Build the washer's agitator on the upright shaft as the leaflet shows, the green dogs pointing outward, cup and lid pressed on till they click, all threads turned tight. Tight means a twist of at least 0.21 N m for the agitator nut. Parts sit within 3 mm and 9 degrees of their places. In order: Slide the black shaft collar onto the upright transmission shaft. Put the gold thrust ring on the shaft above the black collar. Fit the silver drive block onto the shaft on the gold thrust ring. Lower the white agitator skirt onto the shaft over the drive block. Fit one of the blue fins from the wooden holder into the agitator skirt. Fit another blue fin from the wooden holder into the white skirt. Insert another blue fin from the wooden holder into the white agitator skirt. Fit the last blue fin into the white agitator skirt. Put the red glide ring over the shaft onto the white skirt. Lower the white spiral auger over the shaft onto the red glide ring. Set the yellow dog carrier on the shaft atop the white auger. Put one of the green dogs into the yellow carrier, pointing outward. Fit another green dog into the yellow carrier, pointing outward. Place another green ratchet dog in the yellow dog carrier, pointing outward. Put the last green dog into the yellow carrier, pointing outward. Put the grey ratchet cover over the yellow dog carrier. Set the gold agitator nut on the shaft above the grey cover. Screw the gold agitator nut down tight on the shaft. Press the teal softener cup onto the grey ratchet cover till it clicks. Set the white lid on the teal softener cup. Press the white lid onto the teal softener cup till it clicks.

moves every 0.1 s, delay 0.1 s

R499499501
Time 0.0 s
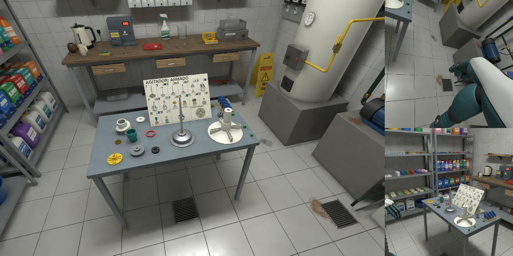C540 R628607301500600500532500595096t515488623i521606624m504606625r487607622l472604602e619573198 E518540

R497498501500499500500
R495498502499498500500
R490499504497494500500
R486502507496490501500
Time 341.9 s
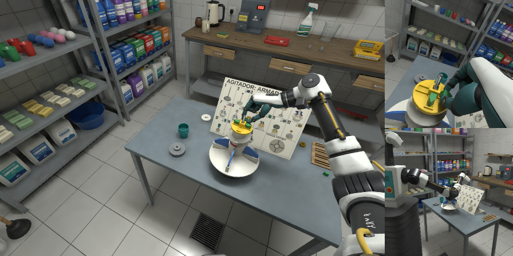C543 R553609378458591493424469557001t515535624i516557626m506545563r490543556l478542550e592590292 E482542

R493499499501502478500
R493499499501502478500
R494499499501502479500
R495499499501501486500
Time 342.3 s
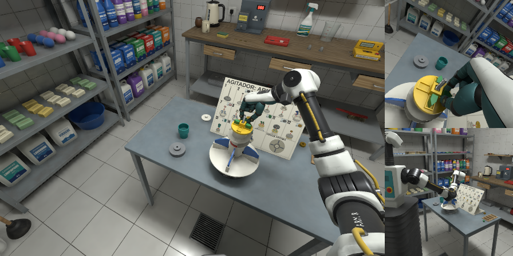C543 R552610378485599495420491559001t515535624i516557626m506545563r490543556l478542550e587593294 E482542

R497499499501498494500
R498500499500492499500
R497500499500487500500
R497500500500489500500t502510497
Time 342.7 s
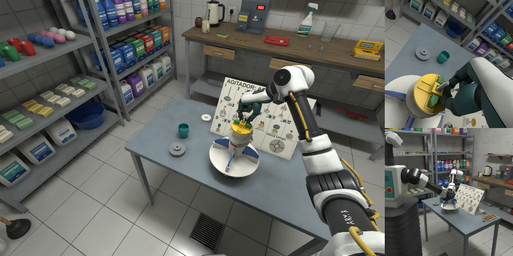C543 R551610378494600495416498555001t515535624i516557626m506545563r490543556l478542550e582595297 E482542

hold
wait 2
Rt501508497i501492497
Rt500503499i500497499
Rt500499500i500501500
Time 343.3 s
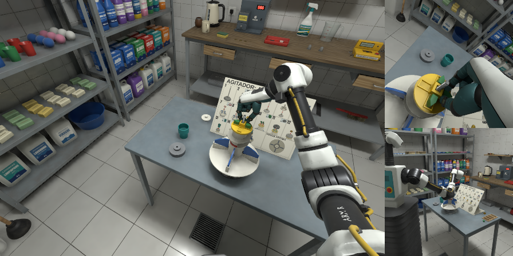C543 R551610378494600495413498549002t515534624i516557625m506545563r490543556l478542550e579595299 E482542

Rt500497500i499503500
Rt500495500i499505500
Rt500495500i499507500m500499505r500498504l501498502
Rt500498500m500499504l501498505
R499497498i500503500m500499508r500498507l500499504
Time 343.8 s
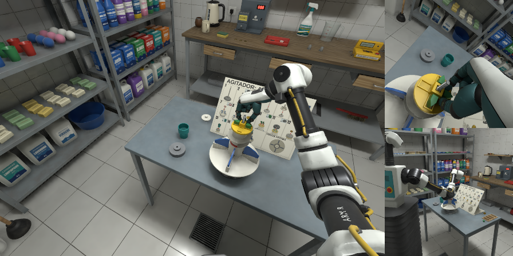C543 R550611378494600495413498549009t515529624i515562625m506544564r490543556l478541551e579595299 E482542

Rt500501500r500500504l500499506
Rm500501504r500500502
Rm500500502r500500502l501500504
Rm500500502r500500502
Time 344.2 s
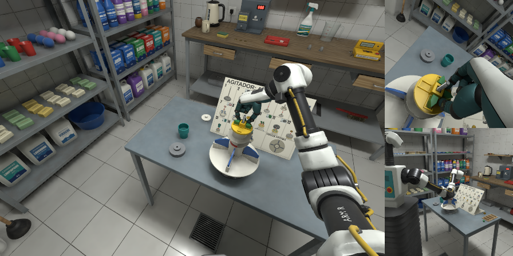C543 R550610378494600495413497549010t515529624i515565625m506543571r490541562l478539557e579595299 E482542

Rm500500502r500500502
Rm500500502r500500502
hold
Rr500499501
R500498499
hold
hold
R499498499
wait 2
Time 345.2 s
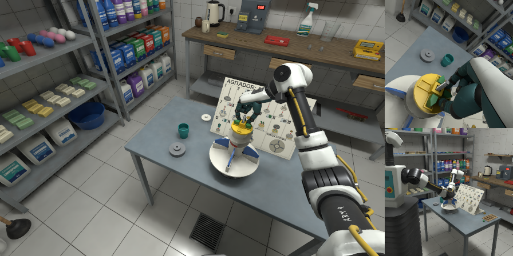C543 R551610378494600495413497549010t515529624i515565625m506543574r490540566l479539560e579595299 E482542

R501483500t500499500
R505470502500501499500
R519469504500508495500
R534482504499517491500
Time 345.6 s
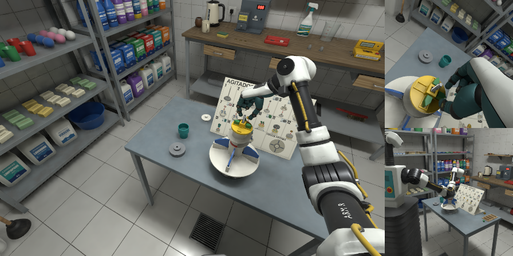C543 R551605379494600495413498549010t515529624i515565625m506543574r490540566l479539560e579593300 E482542

R548501502498524487500
R554516499497526485500
R555528496497526484500
R553533494498526484500
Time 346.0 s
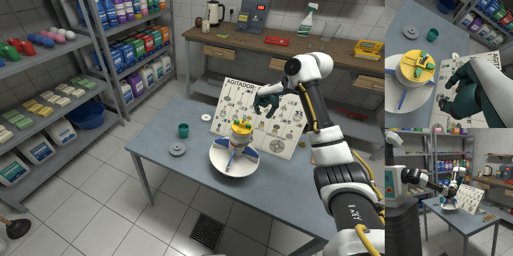C543 R570606380509599491433513573011t515528624i515565625m506543574r490540566l479539560e585590298 E482542

R551535492499525484500
R550535491499524485500
R549536490500524485500
R550537489501524486500
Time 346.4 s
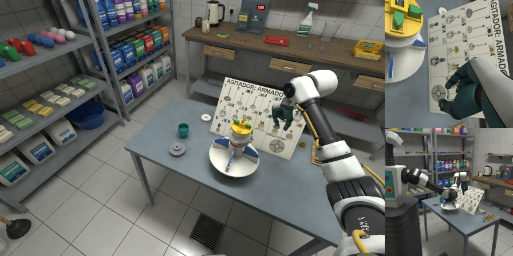C543 R591619377524596483463525590011t515528624i515565625m506543574r490540566l479539560e590593290 E482542

R550537488502523486500
R551536487503522486500
R551537486504521487500
R550537486506521487500
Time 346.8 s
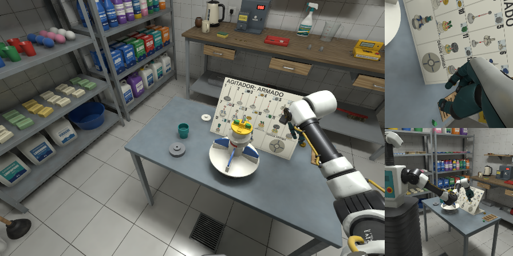C543 R611634372534591476497527596011t515528624i515565625m506543574r490540566l479539560e593597283 E482542

R550536485507520488500
R549536484508519488500
R550535482508518489500
R550535481509518489500
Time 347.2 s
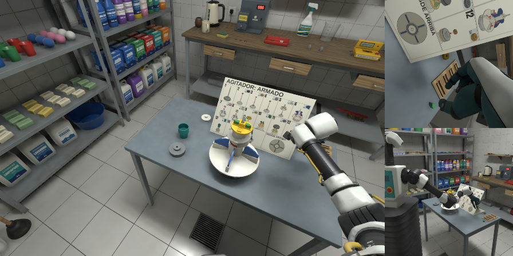C543 R630648367541587474526517595011t515528624i515565625m506543574r490540566l479539560e595600277 E482542

R546532482510516490500
R540528484509513492500
R524517489506507495500
R510506494
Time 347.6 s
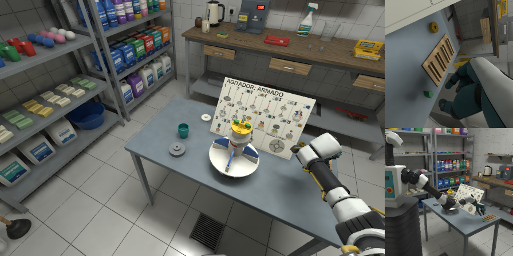C543 R648660360546585475545502589011t515528624i515565625m506543574r490540566l479539560e593603274 E482542

hold
hold
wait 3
R498498500
hold
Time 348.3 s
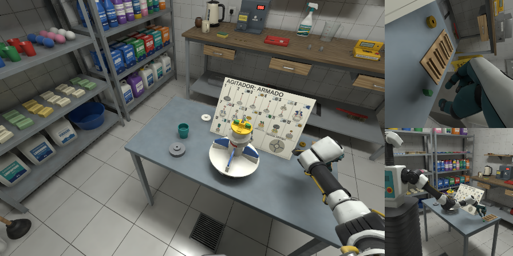C543 R649661360547585475546501589011t515528624i515565625m506543574r490540566l479539560e593604273 E482542

hold
R499498499500501500500
hold
hold
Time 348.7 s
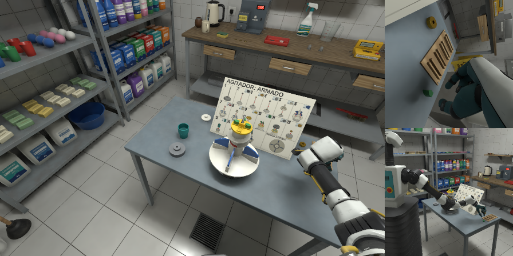C543 R649661360547585475546501589011t515528624i515565625m506543574r490540566l479539560e593604274 E482542

R503510499
R507520498
R508526498501501500500
R507521498
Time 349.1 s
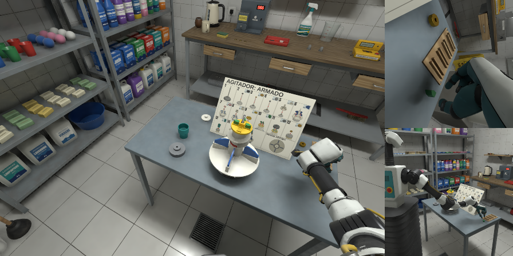C543 R650665360546585475547501588011t515528624i515565625m506543574r490540566l479539560e590605276 E482542

R505517497
R503512497
R502506497
R500501498
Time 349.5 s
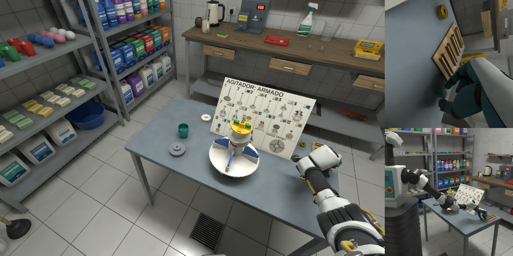C543 R652672359546585475547500588011t515528624i515565625m506543574r490540566l479539560e586606280 E482542

hold
hold
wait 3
R499497498
hold
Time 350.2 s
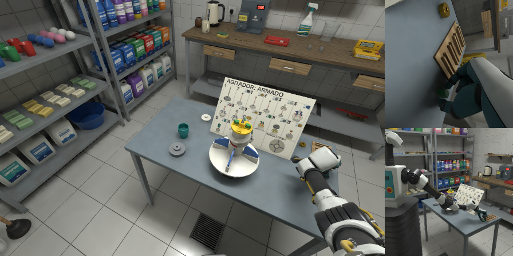C543 R653673359546585475547500588011t515528624i515565625m506543574r490540566l479539560e585606280 E482542

hold
hold
Rt500505500i500495500
hold
Ri500495500
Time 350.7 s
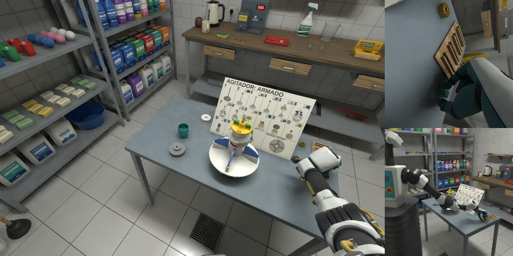C543 R653673359546585475547500588010t515528624i515565625m506543574r490540566l479539560e586606280 E482542

Rt500504500i501495500
Rt500504500i501495500
Rt500504500
Rt500503499i500496499
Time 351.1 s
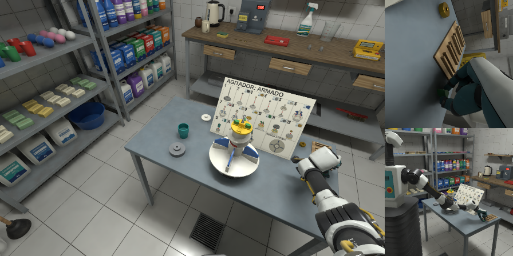C543 R653673359546585475547500588002t515534625i516558626m506543574r490540566l479539560e586606280 E482542

Rt501507497i501492497m500500497r500501498l500500498
Rt502511496i502488495r500500497
Rt501511496i502489496m500500497r500500497l501500497
Rt501512496i502489496m500500497r500500497
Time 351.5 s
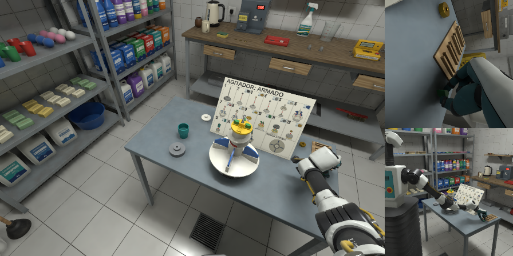C543 R653673359546585475547500588001t515534624i516557625m506543572r490541564l479539558e586606280 E482542

Rm500500497r500500497l501501498
Rm500500497r500500497l500500498
hold
Rt501511497m500500497r500500497l500500498
R500495499
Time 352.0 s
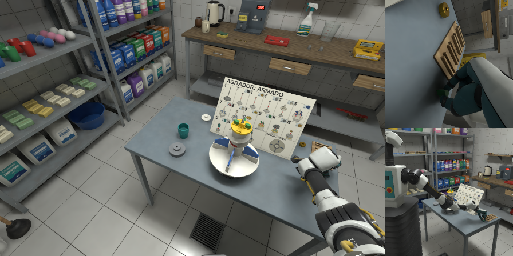C543 R653673359546585475547500588000t515535624i516557625m507544568r490540560l479540555e586606280 E482542

R500485499m500500497r500501498l500501498
R498472499499499499500
R487460499497496497500m500501498r500501498l500501498
R473454499493493496500
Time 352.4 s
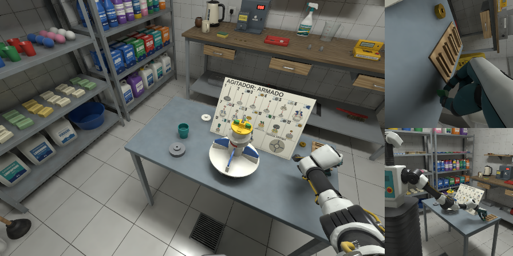C543 R653671359547585475547500588000t515535624i516557625m507544565r490541558l479540553e589606277 E482542

R459454500490489495500
R450457501488487494500t502512496m500501499r499502499l500501499
R444461500487484493500
R442463499488483493500
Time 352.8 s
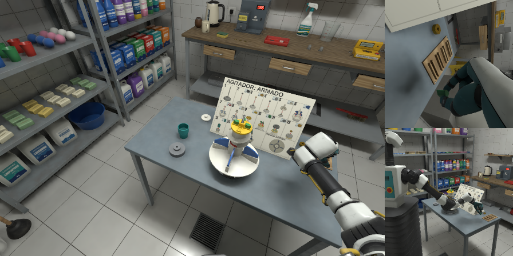C543 R640653359555579473536507593001t515535624i516557625m507545563r490542556l478541551e595604270 E482542

R442464498489482494500
R442464497489482495500
R442464496490481496500
R442464495491480497500
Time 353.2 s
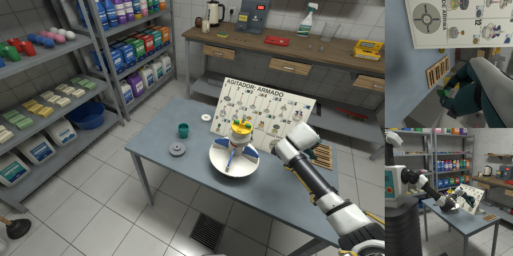C543 R619639359568570476515519597001t515535624i516557625m507546563r490543556l478542551e593607268 E482542

R442464495493478497500
R443463494494478498500
R442463494494477498500
R443463494495476499500
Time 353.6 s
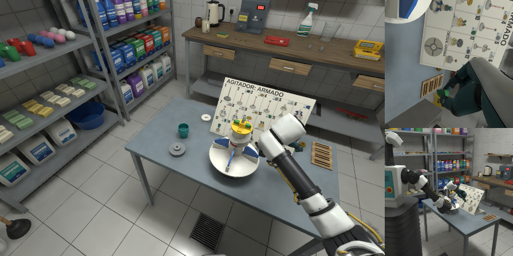C543 R598626358575565490489529595001t515535624i516557625m507546563r490543556l478542551e586612269 E482542

R442463494496474500500
R444464494497474501500
R443465495498472501500
R442467498499471501500
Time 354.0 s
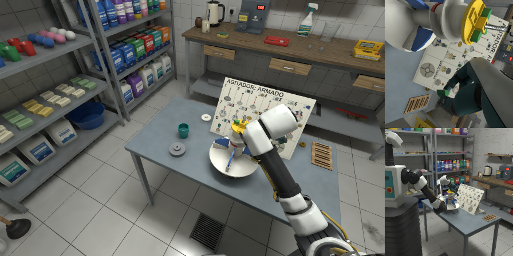C543 R577613356576564511459534585001t515535624i516557625m507546563r490543556l478542551e573618274 E482542

R442471504500470502500
R443477511500470502500
R451488520500473500500
R461499524500478499500
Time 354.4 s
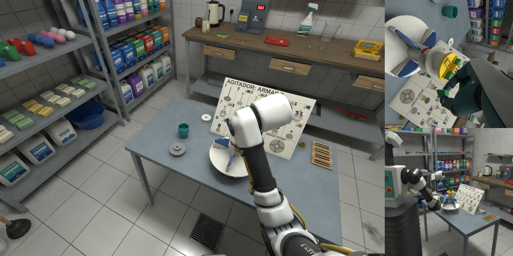C543 R555602359565566539429533562001t515535624i516557625m507546563r490543556l478542551e554620281 E482542

R476511521500487499500
R490517512500494500500
R498514504
hold
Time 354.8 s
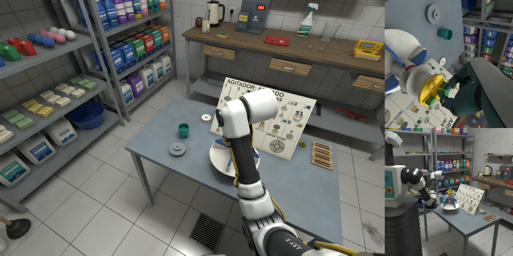C543 R545605367556566551418534546001t515535624i516557625m507546563r490543556l478542551e545620283 E482542

hold
hold
hold
hold
Rt502511497
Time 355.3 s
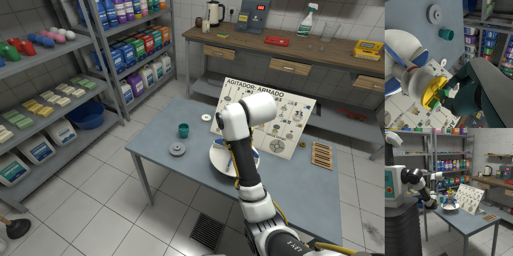C543 R545607368556566551418534546001t515535624i516557625m507546563r490543556l478542551e546621282 E482542

R500499499
hold
hold
R499498499
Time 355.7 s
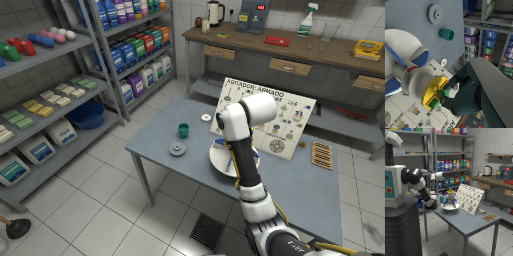C543 R545607368556566551418534546001t516535624i516557625m507546563r490543556l478542551e546621282 E482542

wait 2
R498501501501499500500
R498504502503498500500
R499506502
R499505501
R498503500500502500500
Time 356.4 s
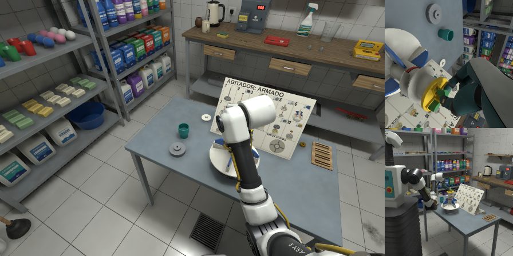C543 R544608369555564553417533545001t516535624i516557625m507546563r490543556l478542551e547622280 E482542

R496501500500505500500
R495499500500507500500
R496498500500508501500
R499498500500506507500
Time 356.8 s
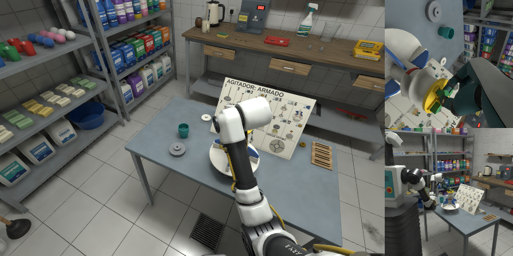C543 R544610369557564551420533550001t515535624i516557625m507546563r490543556l478542551e543622280 E482542

R502497500500504515500
R504497500499502521500
R505497500499502522500
R504498499499502522500
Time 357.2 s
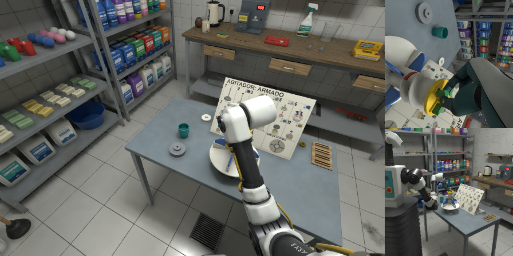C543 R544610370550573547419520555001t515534624i516556625m507546563r490543556l478542551e552621281 E482542

R503498499500502521500
R501498499500500515500
R500499499500498507500
R501500499500492502500t503513496i501490497
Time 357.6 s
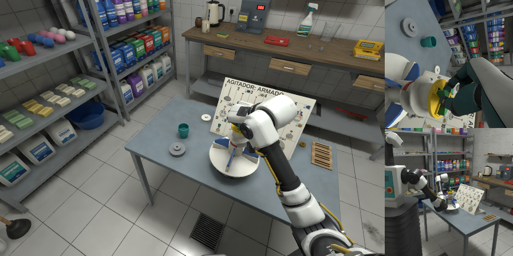C543 R545610369531584545418499557001t515534624i516556625m507546563r490543556l478542551e575615277 E482542

R502500498500487500500
R502500498500488500500
hold
Rt501511497i502488496
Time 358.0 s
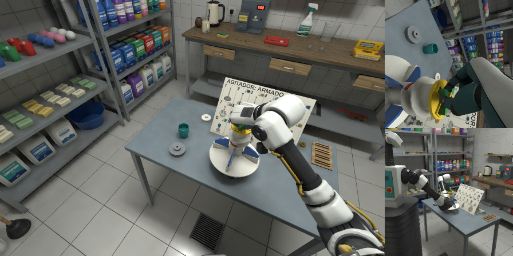C543 R546610369523584548411498546001t516536624i516558626m507545563r490543556l478542551e587608276 E482542

R499499500
hold
Rt501505498i501494498
Rt500500499i500501500
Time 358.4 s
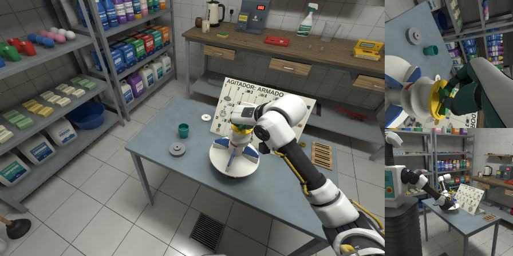C543 R546610369522584549411498545001t516535624i516557626m507545563r490543556l478542551e589607275 E482542

Rt500498500i500502500
Rt500496500i499504500
Rt500494500i499507499m500500502r500499502l500499501
Ri499506499m500498507r500497503l501497503
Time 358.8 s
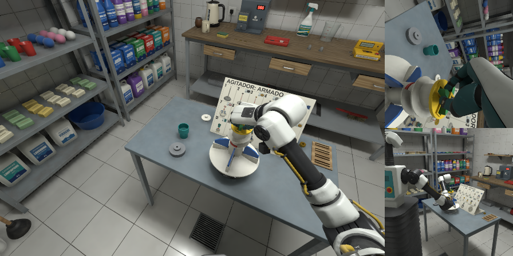C543 R546610369522584549411498545006t516532624i515561626m507546563r490543556l478542551e589607275 E482542

Rt499498500i500503500m500499504r500498506l500499504
Rm500499506r500499504l500499503
Ri500499500m499500505l501499506
Rm499500505r500500502
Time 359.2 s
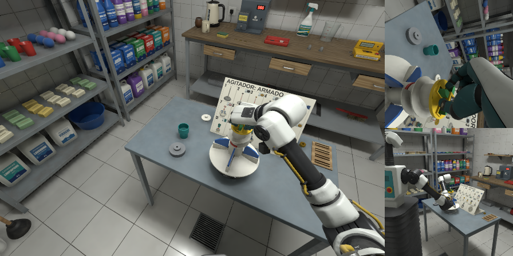C543 R546611369523584549411498545011t515529624i515566626m507544568r490540561l478540554e589607275 E482542

Rr500500502
Rm500500502r500500502
R497495496r500500502
R495489491r500500502
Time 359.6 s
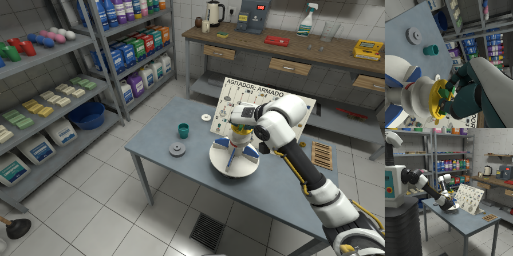C543 R546610369522584549411498545010t515529624i515565625m506544574r490540564l479539559e589607275 E482542

R493484486r500500502
R492482484
R493485487
R495491492
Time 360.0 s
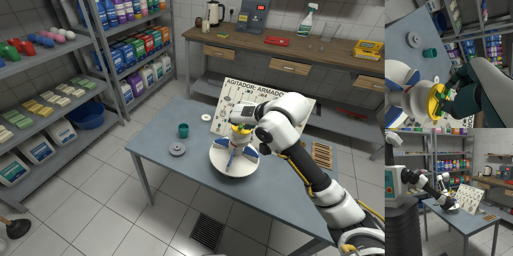C543 R544605364523584549411498545010t515529624i515565625m506544574r490540566l479539559e590606275 E482542

hold
hold
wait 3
R498498500
hold
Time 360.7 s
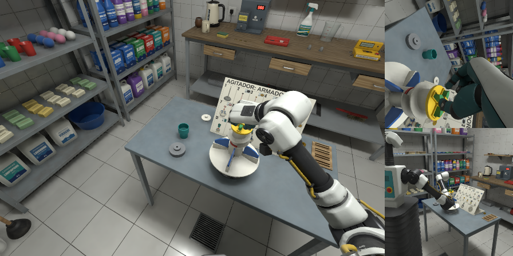C543 R543604363523584549411498545010t515529624i515565625m506544574r490540566l479539559e591605275 E482542

hold
R498499500
hold
hold
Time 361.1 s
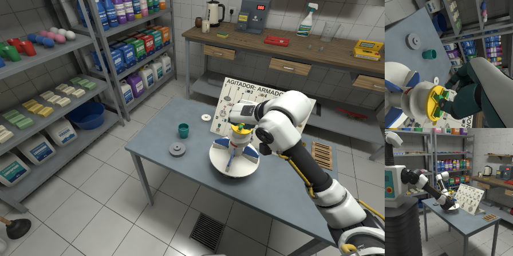C543 R543604363523584549411498545010t515529624i515565625m506544574r490540566l479539559e591605276 E482542

hold
Rt500496501i500506501m500500504
Rt499484503i501518503m499504522
Rt500470501i504530501m498527543
Rt500465498i507532498m498551544
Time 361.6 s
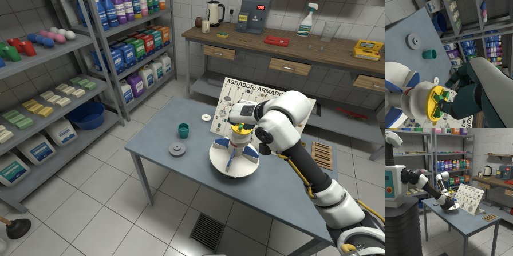C543 R543604364522584549411498545019t515524626i515573627m506543582r490540566l479539559e590606276 E482542

Rt501474496i506523496m501552526
Ri505511497m502537507
Rm502518500
hold
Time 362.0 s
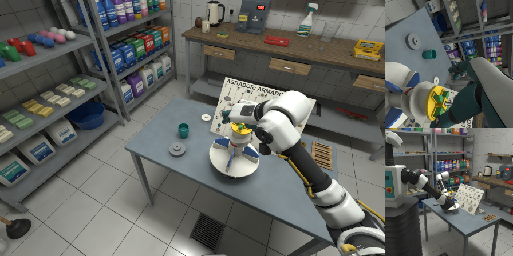C543 R543604364522584549411498545096t515489623i523605624m505599626r490540566l479539559e590606276 E482542

hold
R504491519498496496500t500503501i500498501m500497500
R508484539495492493500m500497500
R503483557493489494500
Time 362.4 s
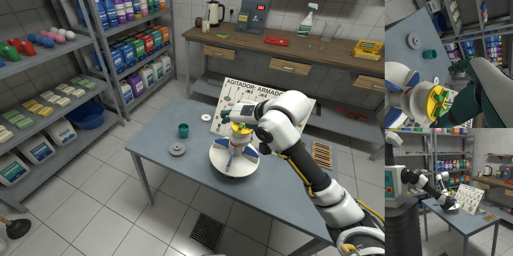C543 R543604365523584548410500544096t516488623i524605624m506606625r490540566l479539559e589606278 E482542

R492490561492488497500
R476504554492491502500
R463516544492497505500
R454529531491504506500
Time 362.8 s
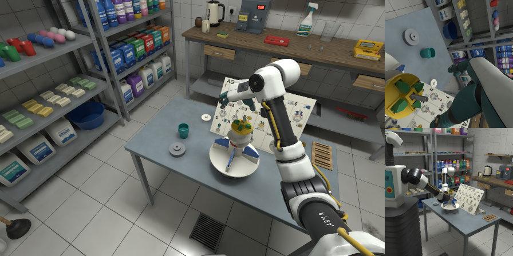C543 R542600387520588543405507530096t515490624i524604625m506604625r490540566l479539559e566602299 E482542

R451536522491508507500
R452542513491512507500
R454546507492516507500
R455548502491518507500
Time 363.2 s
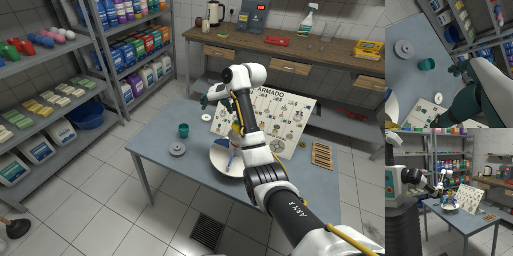C543 R527612396515594531406503535096t515491624i524604625m506604625r490540566l479539559e545601306 E482542

R455550499491519507500
R456551498491520508500
R457551497492521507500
R459551496493522507500
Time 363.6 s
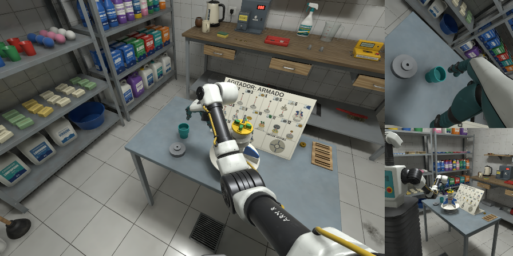C543 R508633397510598515418500558096t515491624i524604625m506604625r490540566l479539559e530605302 E482542

R460552495493522507500
R464550495494521506500
R468544496495519506500
R479528497497513504500
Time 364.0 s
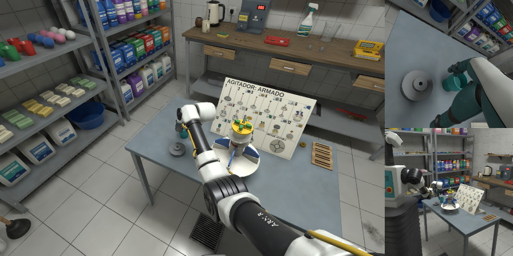C543 R493652396504600502437500578096t515491624i524604625m506604625r490540566l479539559e520605299 E482542

R491512498
hold
hold
hold
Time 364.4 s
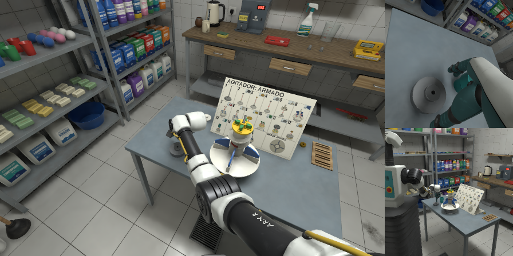C543 R487660395500600499446501584096t515491624i524604625m506603625r490540566l479539559e517604298 E482542

hold
hold
R501498499
hold
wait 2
